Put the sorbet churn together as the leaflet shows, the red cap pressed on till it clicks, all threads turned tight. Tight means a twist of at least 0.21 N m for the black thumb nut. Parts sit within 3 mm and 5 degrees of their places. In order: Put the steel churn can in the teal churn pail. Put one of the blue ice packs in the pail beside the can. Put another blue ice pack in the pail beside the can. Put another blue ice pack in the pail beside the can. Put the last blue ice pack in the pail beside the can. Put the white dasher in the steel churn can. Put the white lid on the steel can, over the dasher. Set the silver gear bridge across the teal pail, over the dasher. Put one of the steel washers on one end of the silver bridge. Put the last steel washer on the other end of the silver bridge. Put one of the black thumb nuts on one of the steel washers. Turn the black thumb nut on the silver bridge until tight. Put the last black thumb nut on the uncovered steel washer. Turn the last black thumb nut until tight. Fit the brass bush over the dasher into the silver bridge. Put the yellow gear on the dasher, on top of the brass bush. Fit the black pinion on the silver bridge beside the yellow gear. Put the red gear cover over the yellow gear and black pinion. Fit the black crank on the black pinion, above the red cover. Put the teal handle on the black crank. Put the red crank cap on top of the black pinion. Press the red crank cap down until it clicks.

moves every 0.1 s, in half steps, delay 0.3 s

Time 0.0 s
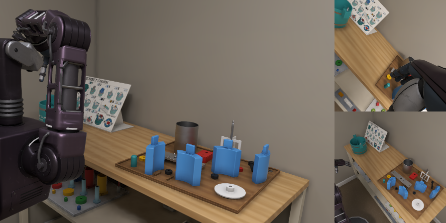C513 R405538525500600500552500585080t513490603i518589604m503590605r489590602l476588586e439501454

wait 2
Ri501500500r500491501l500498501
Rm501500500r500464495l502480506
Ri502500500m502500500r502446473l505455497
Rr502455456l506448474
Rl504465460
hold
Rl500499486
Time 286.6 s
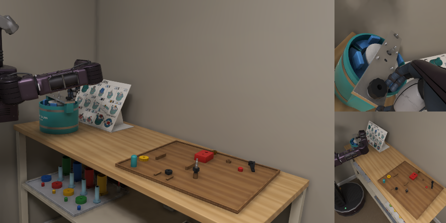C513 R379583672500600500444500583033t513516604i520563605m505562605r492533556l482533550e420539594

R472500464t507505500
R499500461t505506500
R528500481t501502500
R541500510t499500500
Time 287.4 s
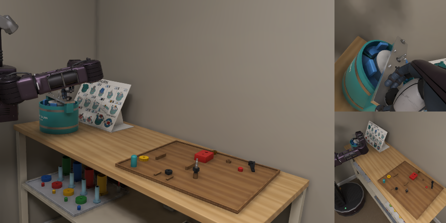C513 R376583665500600500444500583035t513517604i520563605m506566606r492533556l482533550e423539589

R460500515
R458500488
R458500474
R457500471
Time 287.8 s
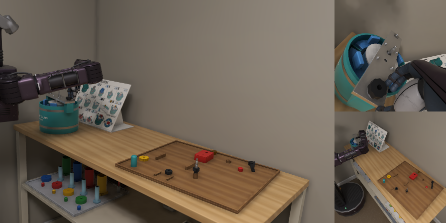C513 R379583672500600500444500583033t513516604i520563605m505562605r492533556l482533550e420539594

R472498466t507505500
R499498461t505506500
R528500481t501502500e515500472
R541500510t499500500
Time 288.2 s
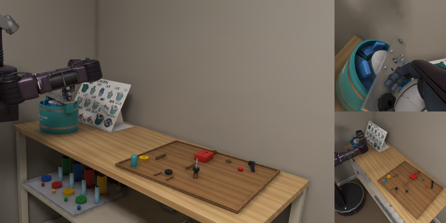C513 R371583667500600500444500583036t511513604i520563605m505563605r492533556l482533550e421536592

R545500529
R544502535
R519502536m499496499
R487500536m500499500
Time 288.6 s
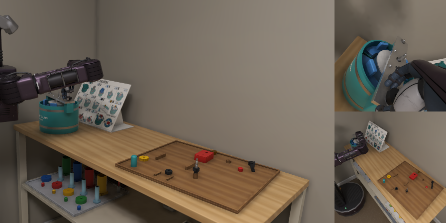C513 R376583665500600500444500583035t513517604i520563605m506566606r492533556l482533550e423538589

R461500513
R456500487
R456500473e497478493
R457498471t505503500
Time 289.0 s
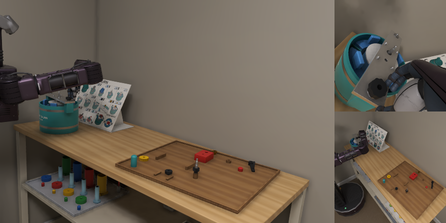C513 R379583672500600500444500583033t513516604i520563605m505562605r492533556l482533550e420539594

R472498466t507505500
R499500461t505506500
R528502481t501501500
R541500510
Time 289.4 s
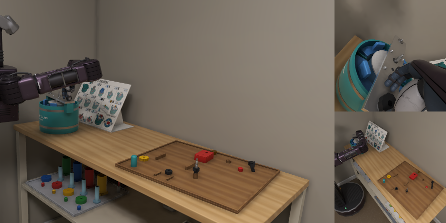C513 R371583667500600500444500583036t511514604i520563605m506562605r492533556l482533550e420535592

R547500529
R545500531m499497499
R518500522m499496499
R486500510t499500500m500499500
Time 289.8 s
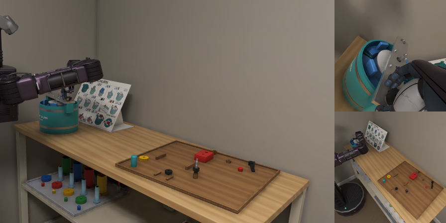C513 R376583665500600500444500583035t513516604i520563605m506566606r492533556l482533550e423538589

R468500498e490482510
R469500492e496482499
R481498492e498490498
hold
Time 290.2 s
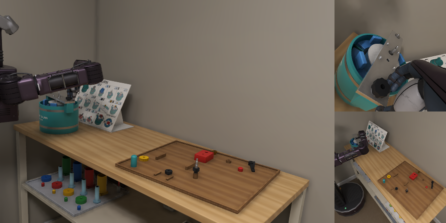C513 R379583669500600500444500583033t513516604i520563605m505562605r492533556l482533550e422538591

hold
hold
hold
R507500505
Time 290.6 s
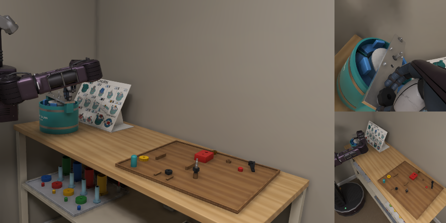C513 R376583668500600500444500583033t513516604i520563605m506562605r492533556l482533550e421537591

R516500513
R514500525
R499500528
R482500511
R468500486
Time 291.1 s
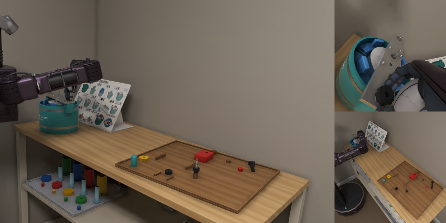C513 R378583669500600500444500583033t512516604i520563605m506562605r492533556l482533550e421538592

R461498472
R455498471t506502501
R472498464t507505500e506482481
R499500461t506506500
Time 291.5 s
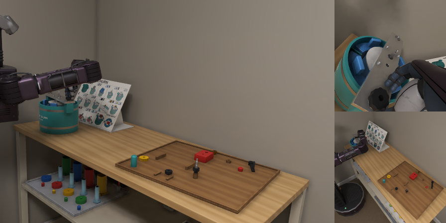C513 R375583670500600500444500583036t507513604i520563605m506562605r492533556l482533550e420537593

R528500481t501502500
R540500512t499500500
R545500529t498499500
R547502533
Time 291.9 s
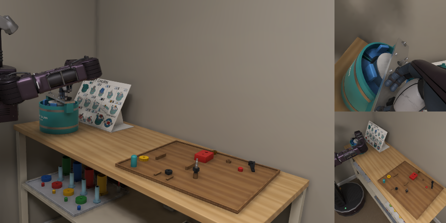C513 R372583664500600500444500583033t514517605i520563605m506562605r492533556l482533550e422536589

R519502536m499497499
R487500536
R461500513e483486523
R458500488e493480503
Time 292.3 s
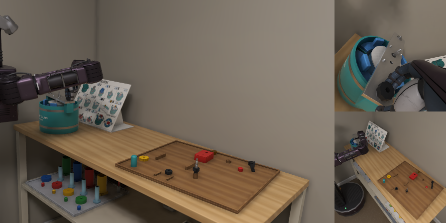C513 R381583669500600500444500583035t513516605i520565606m506563606r492533556l482533550e422539591

R456498473e497478495
R457498471
R472498464t507505500
R501500462t505505500
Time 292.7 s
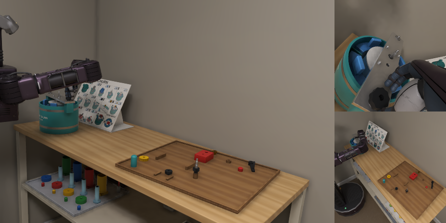C513 R375584670500600500444500583037t508513604i520563605m505562605r492533556l482533550e420537593

R528502483t501502500
R540500512t499500500
R545500529
R547500533
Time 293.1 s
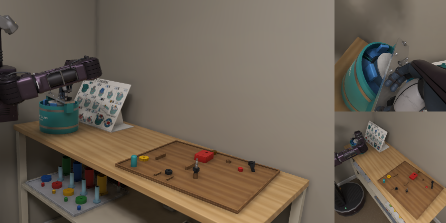C513 R372583664500600500444500583033t514516605i520563605m505562605r492533556l482533550e422536589

R518502536e490506520
R485500536e479496533
R460500515e484488521
R458498488
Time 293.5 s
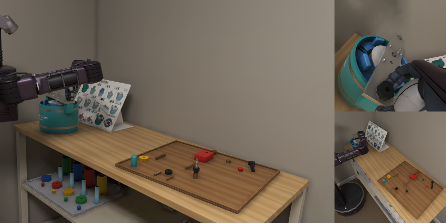C513 R381583669500600500444500583034t513516605i520564606m505563605r492533556l482533550e422539591

R456498473
R455498471
R470498464t510505500
R499500461t506506500
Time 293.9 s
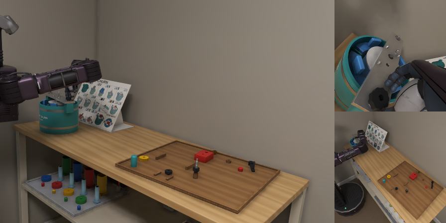C513 R375584670500600500444500583037t506513604i520563605m505562605r492533556l482533550e420537593

R528502481t501502500
R543500510t499500500
R547500529t498499500e501514504
R547500531
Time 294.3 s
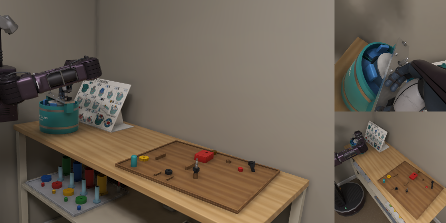C513 R372584664500600500444500583033t515517604i520563605m505562605r492533556l482533550e422536589

R519502520
R484500509
R466500498i499497500
R467498492i500499500
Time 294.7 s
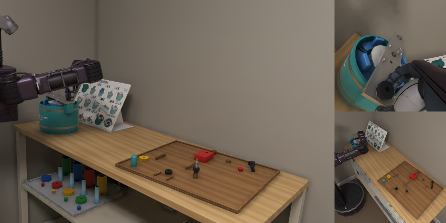C513 R381584668500600500444500583035t513516604i520565606m505563605r492533556l482533550e422538590

hold
R493500497
hold
hold
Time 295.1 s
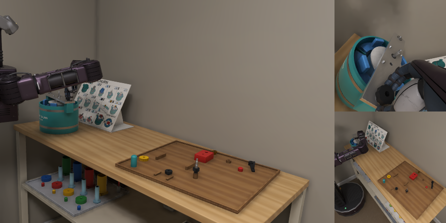C513 R376584668500600500444500583033t513516604i520562605m505562605r492533556l482533550e421537591

hold
R498496500
R500496500
hold
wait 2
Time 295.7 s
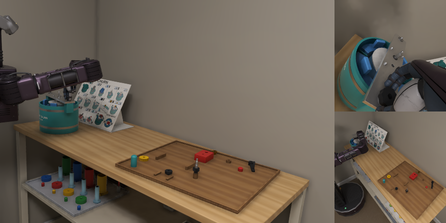C513 R376584668500600500444500583033t513516604i520562605m505562605r492533556l482533550e421537591

Rt500505500i500495500m500495500
hold
Rt500505500i500494500m500495500
Rt500504500i500494500m500495500
Rt500499500i500496500m500498500
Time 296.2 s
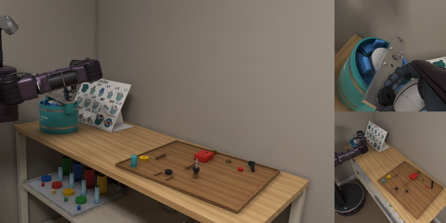C513 R376583668500600500444500583027t513519604i520559606m505559605r492533556l482533550e422537591

Rt500509498i499496499m500496499r500500499l500500499
Rt502519494i498492497m500492496r500500497l500500498
Rt503527491i498489496m500489495l501500498
R498498500500512500500t503525491l501500498
R498498502500532500500t502525491i499488496m499488495r500500498l501501498
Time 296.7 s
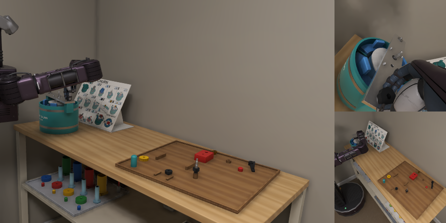C513 R376583668500600500444500583023t513521604i520556606m505556605r492533555l482533549e421537591

R498498502500548500500r500500498
R498498502500554498500t503525491i498488496r500500498l500500498e480442496
R500498502500556498500t505525491r500500498l500500498
R500498502500558500500
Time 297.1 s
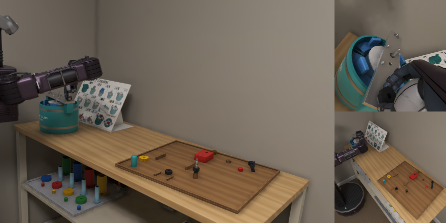C513 R376583668500600500459500591021t511522604i521555605m505557605r492534552l482534547e421533590

R500498502500558500500t507525491r500500498l500500498
R500498500500558500500
R500498500500556500500
R498498500500556500500t510525491i497488496m500489496r500501499l500501499
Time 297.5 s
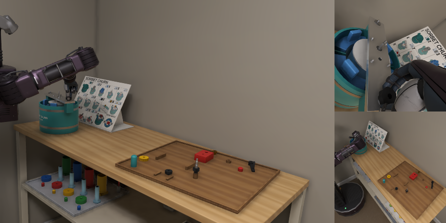C513 R376584668500600500496500600021t509522604i521555605m505556605r492533550l482534545e416524591

R496498501500546500500e470478521
hold
R496498499500510500500t513525491r500501499l500501499
hold
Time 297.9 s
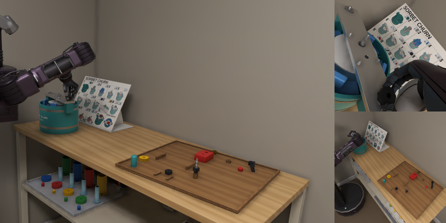C513 R376583668500600500531500595020t507523604i520555605m505555605r492534548l482534544e411519595

Rt515525491
R496498499500504500500
R496498499500524500500i498487496r499501499
R496498501500542500500
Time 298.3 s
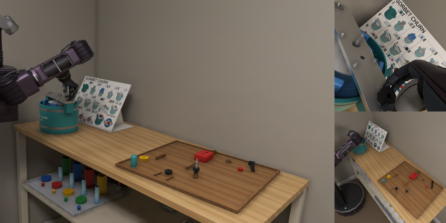C513 R376583668500600500534500594020t507523604i520555605m505555605r492535547l482535543e410519596

R496498501500536500500t515525490
hold
R496498501498506498500
Rt517526489i496487495
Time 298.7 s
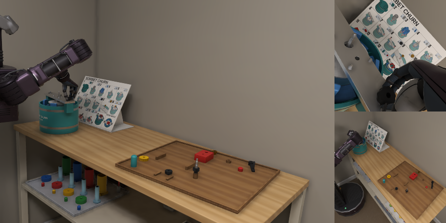C513 R376583668500600500551500586019t508523604i521554605m506555605r491536547l482535543e406517598

R496498501500502500500
R496498501500514500500
R496498501500536500500e470484519
R496498501500542500500e459476523
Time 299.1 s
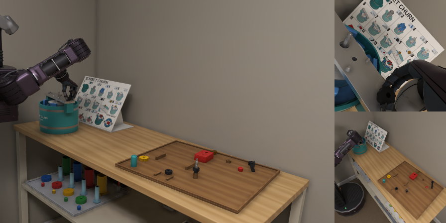C513 R376583668500600500553500585020t509523604i521555605m505555605r491536547l482535543e406517599

R496498501500528500500
hold
hold
R496498501500526500500e493514517
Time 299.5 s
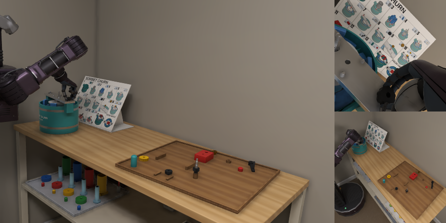C513 R376583668500600500568500573020t509523604i520555605m506556605r491536547l482535543e401514602

R496498501500546500500
R496498501500540500500
hold
Rt517525490i497485495m499488495
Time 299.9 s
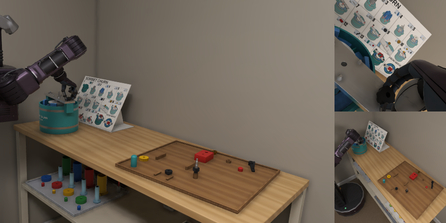C513 R376583667500600500578500563020t508523604i520555605m506556605r491536547l482535543e400516604

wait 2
Rt510513497i498492498m499494498
Rt501500500i500501500m501500500
Rt500498500i500502500m500502500
Rt501496500i500504500m500504500
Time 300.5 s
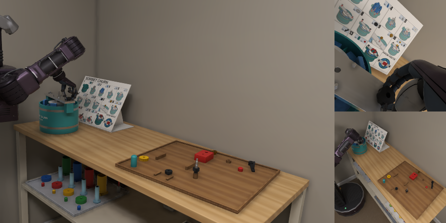C513 R376583668500600500582500557020t507523604i520555605m505556605r491536547l482535543e398516605

R496500499t503492500i500508500m500508500r500500501l500500501
Rt506492501i499508500m500508500r500498505l501497503
Rt505495501i499504500m500504500r500499504l500499503
Rt504499501l501498505
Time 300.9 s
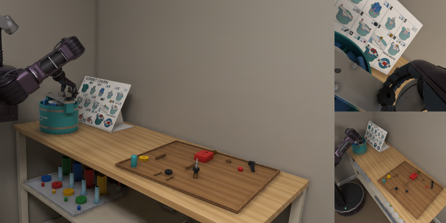C513 R376583668500600500583500556029t507519604i521560605m506560605r491536547l481535543e398516605

R498500500500482500500i500499500r500500502
R498500500500446500500m500499500l501499503e534502470
R498500500500416500500r500500502
R500498498500404500500t500501500r500500502l500500502e563516447
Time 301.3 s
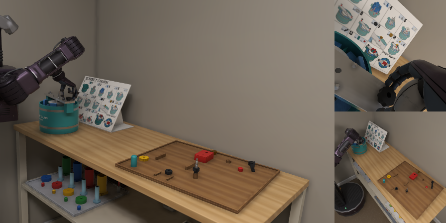C513 R376583668500600500581500559038t512514605i520564605m506565605r491534551l482533548e398516605

R500498500500402500500
R498498500500402500500r500500502
R498500500500402500500
R498500500500400500500
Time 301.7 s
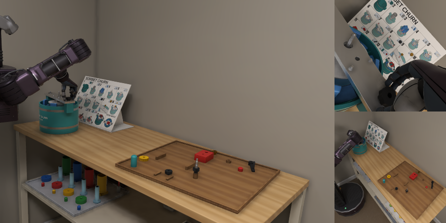C513 R376583668500600499534500594036t512515605i520564605m506564605r491534554l482533550e410519596

R500500502502420502500e534544482
R500500502502456502500
hold
hold
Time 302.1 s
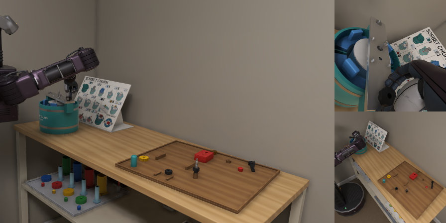C513 R376583668501600500472500596036t512515605i520564605m506564605r491534555l482533550e419528590

hold
Rt500506500i500495500m500495500
hold
Rt500506500i500495500m500495500
Rt500506500i500495500m500495500
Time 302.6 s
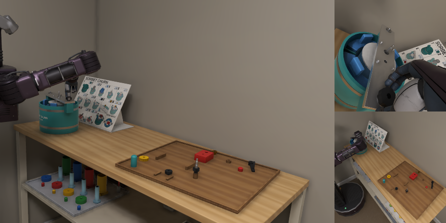C513 R376583668500600500466500594036t512515605i520564605m506564605r491534555l482533550e419529590

Rt500501500i500495500m500495500
R496498501i500495500m499500500
Rt501508498i499497499m499497499
Rt502519495i499494498m499494497r500500498l500500498
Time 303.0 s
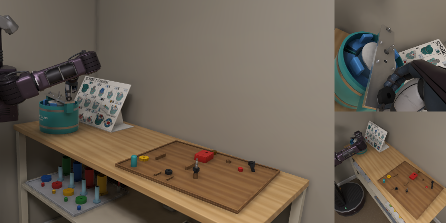C513 R376583668500600500466500594025t512520605i520557606m506558606r491534555l482533550e419529590

Rt503526491i498491497m500490496l501500498
Rt502520494i499492498m500492497r500500498
R496500501500504500500t502520494i499491498r500500498l501501498
R496500501500524500500t502522493i499489497m500491497r500500498
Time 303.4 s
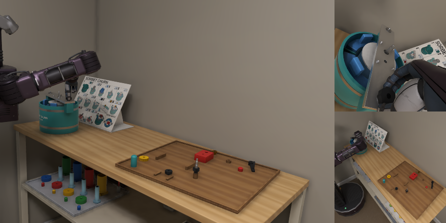C513 R376583668500600500466500594022t512522605i520556605m505557605r491534554l482533549e419529590

R496500501500546500500t503524491i499488496m500490496r500500498l500500498
R496498501500560500500t504526490i498487496m500489496r500500498l500500498
R498498502500564498500i498488496r500500498
R498498502500566498500t509526491m499488496r500500498l500500498
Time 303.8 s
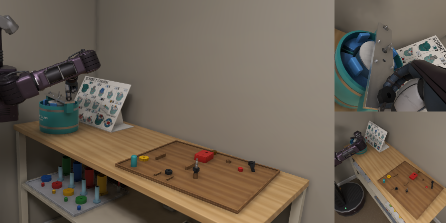C513 R376583668500600500480500598021t510522604i520556605m505556605r491534551l482533547e417525590

R500498502500566500500m499488495r500501498l500501498
R500498502500566500500t514525491m499487495r500501498e457472531
R500498502500562500500
R498498502500542500500t519525491r500501499l500501499
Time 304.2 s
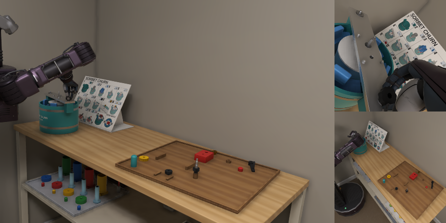C513 R376584668500600500523500597019t504524604i521554605m505557605r492534549l482533545e411519594

R498498500500520500500t521526491r500501499
Rt523526490i496490496
hold
Ri497487496m499493497
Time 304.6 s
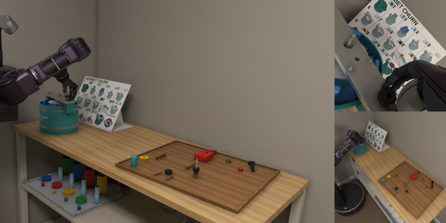C513 R376584668500600500549500587017t501525603i522554605m505556605r492536548l482535543e406516598

Rt509513497i499492498m500498499
Rt498500500i501499500m500501500
Rt498497500i501501500m501503501
Rt499496500i500504500m500505501
